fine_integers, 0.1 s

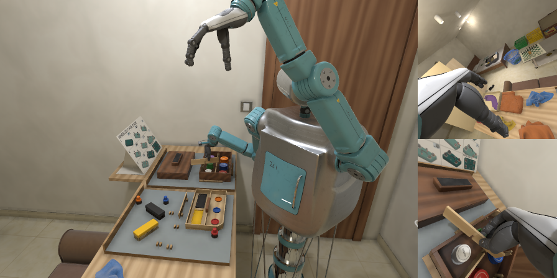R 67 -616 130, 3 4 -100, -35 -94 -5, 0, tips 15 38 124, 24 53 125, 6 53 125. L 447 7 775, 19 0 -98, -98 0 -19, 96, tips 15 12 123, 21 -106 124, 4 -106 125. Base. Camera 801 566 847, -49 -78 -39, -85 53 -1
6747,-61584,13003,-30457,5512,-359,0,1532,3780,12381,2377,5261,12549,601,5282,12494,44727,741,77462,-21196,21201,-2101,9600,1520,1197,12310,2118,-10566,12424,410,-10620,12529,0,0,0

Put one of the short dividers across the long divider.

1884,-63721,13001,-30089,7304,-406,0,1733,5307,11816,2154,4401,12176,546,4520,12113,44693,777,77490,-21198,21190,-2109,9600,1520,1197,12310,2118,-10566,12424,410,-10620,12529,6,7,1
